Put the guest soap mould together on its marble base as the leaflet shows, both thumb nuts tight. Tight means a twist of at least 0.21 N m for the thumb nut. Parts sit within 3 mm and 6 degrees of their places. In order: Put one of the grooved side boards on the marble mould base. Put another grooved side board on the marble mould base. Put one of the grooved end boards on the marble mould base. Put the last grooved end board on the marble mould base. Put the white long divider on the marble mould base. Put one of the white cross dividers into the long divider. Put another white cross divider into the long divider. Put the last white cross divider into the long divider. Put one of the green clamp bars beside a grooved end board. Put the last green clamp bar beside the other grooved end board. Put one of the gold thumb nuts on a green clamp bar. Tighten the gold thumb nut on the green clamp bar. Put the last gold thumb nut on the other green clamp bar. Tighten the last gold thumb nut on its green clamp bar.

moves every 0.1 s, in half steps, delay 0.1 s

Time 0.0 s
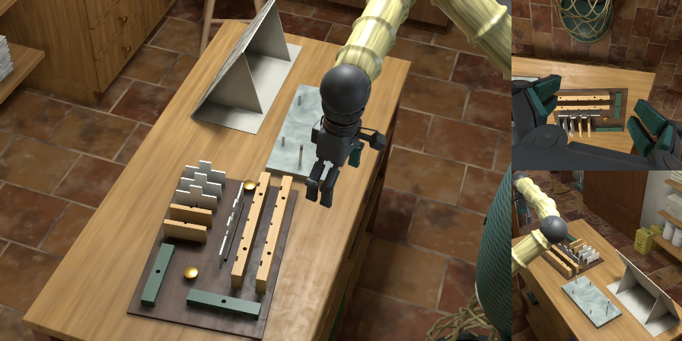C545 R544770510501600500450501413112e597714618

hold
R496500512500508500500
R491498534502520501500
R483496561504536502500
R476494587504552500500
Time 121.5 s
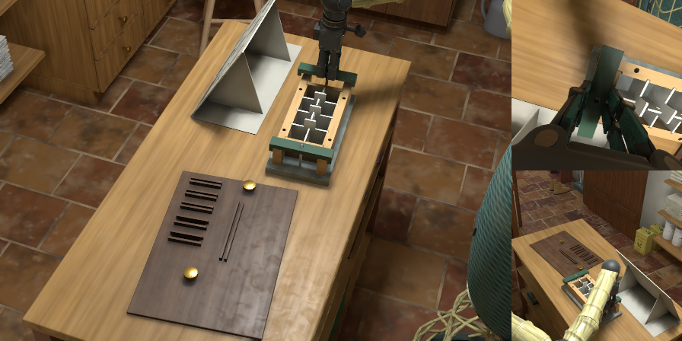C545 R557823666499600500471500404030e675769695

R501512498e500502500
R501510498e500504500
R501510498
R499508497
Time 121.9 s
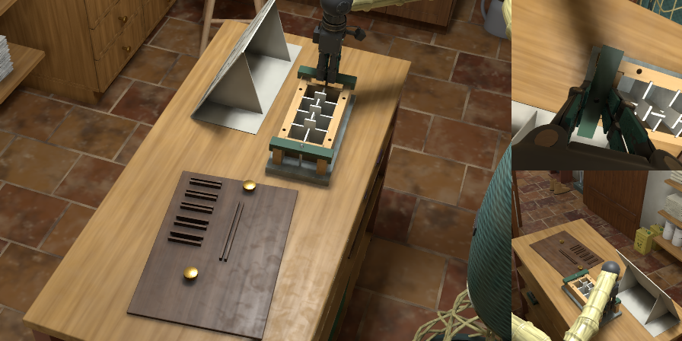C545 R557826666499600500471500404030e675771695

R499508497
R499508497
R499510497
R499510497
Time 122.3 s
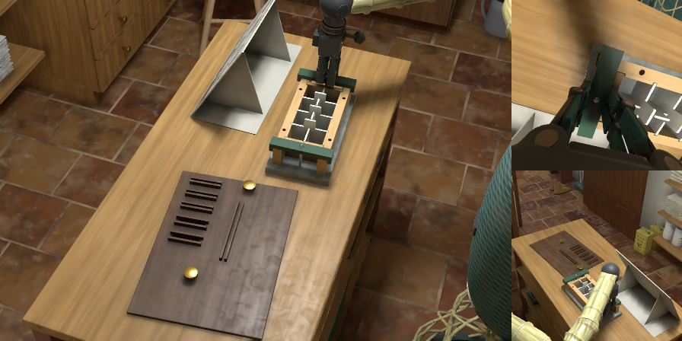C545 R557828666499600500471500404030e675771695

R499510497
hold
R499498497
hold
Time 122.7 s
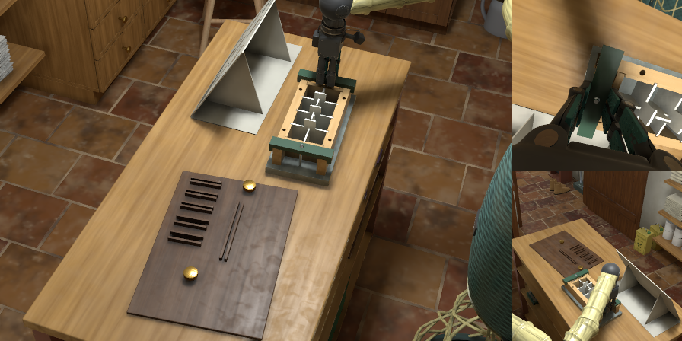C545 R557829666500600500471500404030e674771695

hold
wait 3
R501500498502500501510
R501500498502500501508
hold
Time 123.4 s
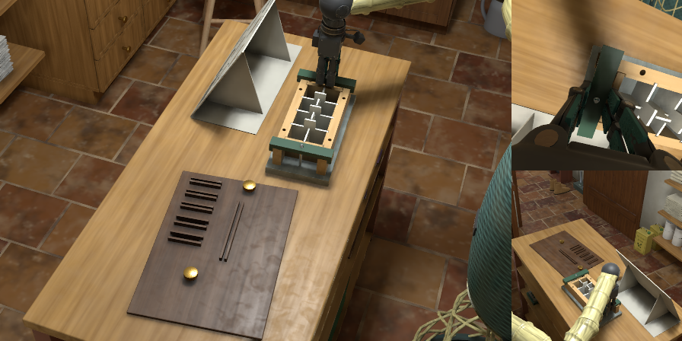C545 R557829666499600501471500404030e674771695

hold
hold
R499498497
hold
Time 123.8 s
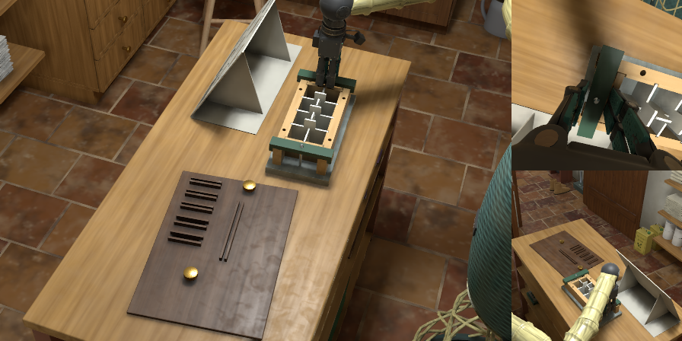C545 R557829666499600501471500404038e675771695

hold
hold
R501474498
R497446494
R480430469
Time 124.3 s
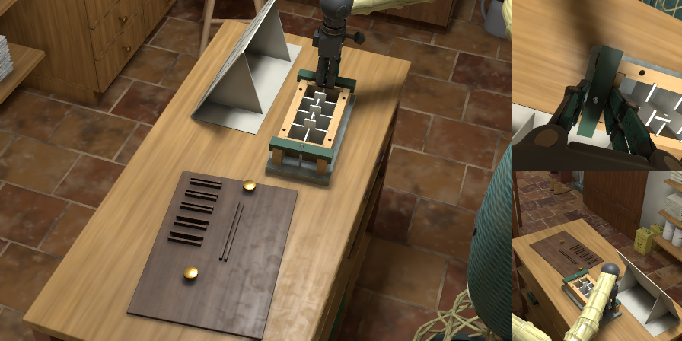C545 R557827665499600501471500404038e675771695

R461432441500498500510
R444452413
R433474396498496499500
R428488389e394466482
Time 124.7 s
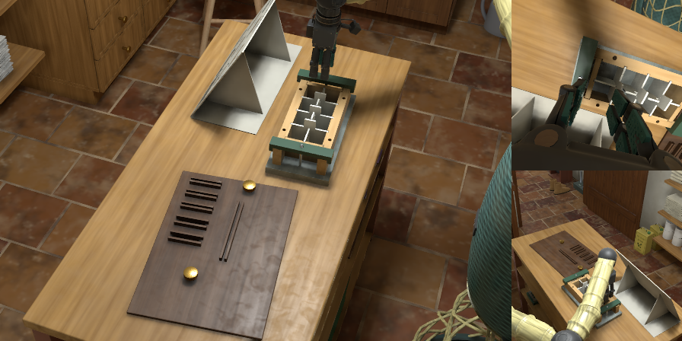C545 R550814654499600501472500404048e664763694

R430494390500496500500e394472477
R430496390500496500500e393468470
R429498387e392470465
R429500387497498501500e392476460
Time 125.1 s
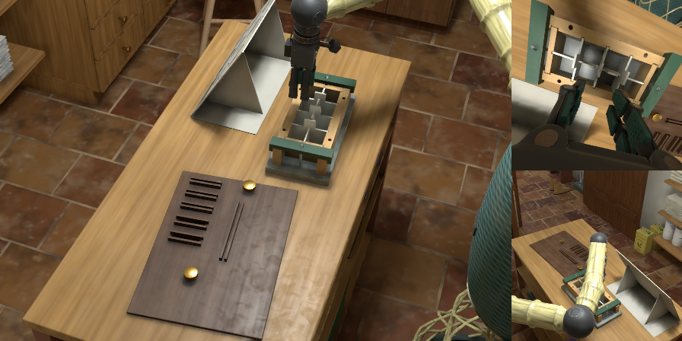C545 R535812630500600501475501403048e641756688

R430500390499496502500e393478454
R430504390499496502500
R428506389499496502500
R430514390
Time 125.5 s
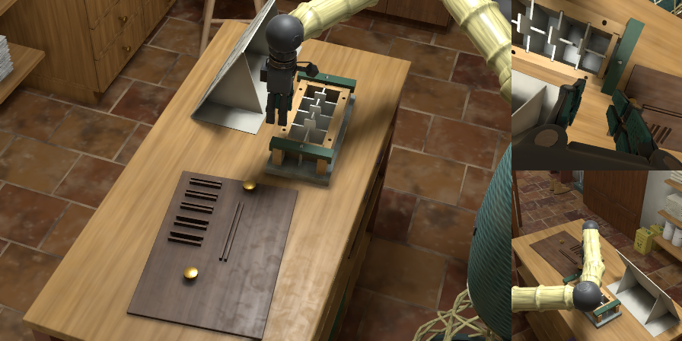C545 R520812606500600501477501403048e617750677

R432526393498498499500
R444556413498498499500
R458582439499498502500e438536464
R479592468e461546484
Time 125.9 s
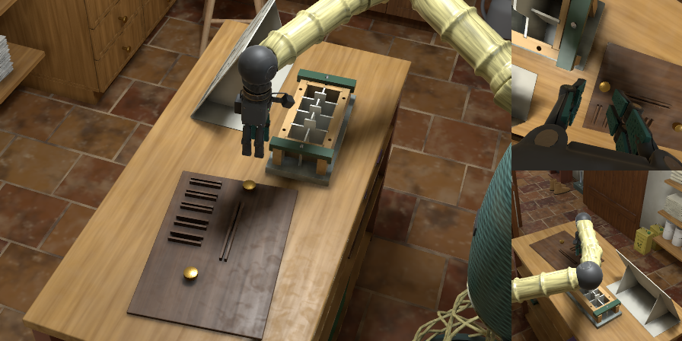C545 R507818584501600500478501402048e596749664

R493584492e484544500
R499564502
R501544503
R502520501
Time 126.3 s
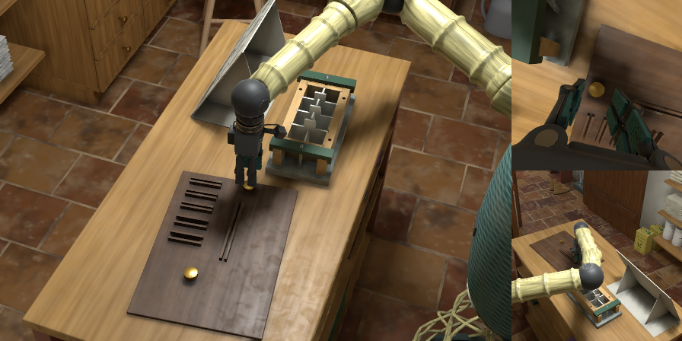C545 R504836579500600500479500402048e590758661

hold
R500500500
hold
hold
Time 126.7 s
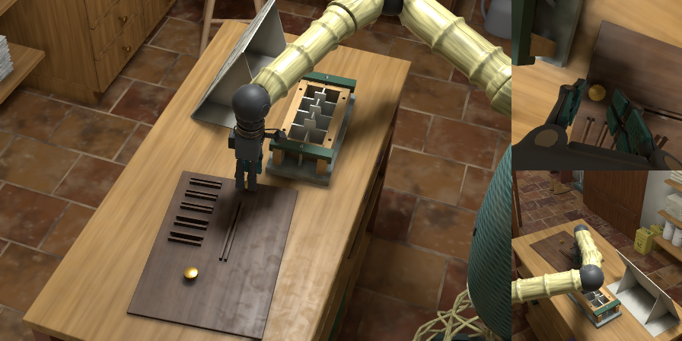C545 R504839579500600500479500402048e590759662

hold
R502500501
hold
hold
hold
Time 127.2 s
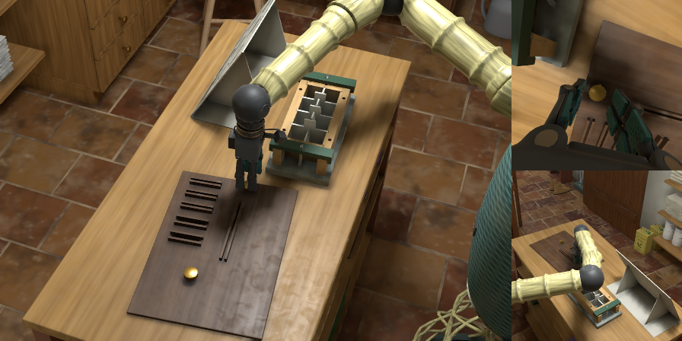C545 R504839580500600500479500402048e591759662

R502514496
R505530496
R504532497
R501524498
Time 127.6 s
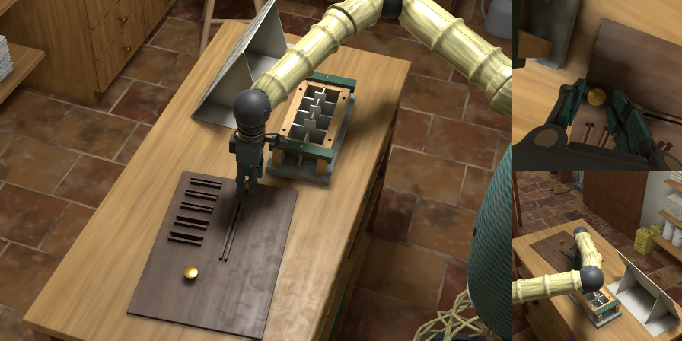C545 R505844579500600500479500402048e590761662

R500512500
R500504500
R500500500
hold
R500500500500500500472
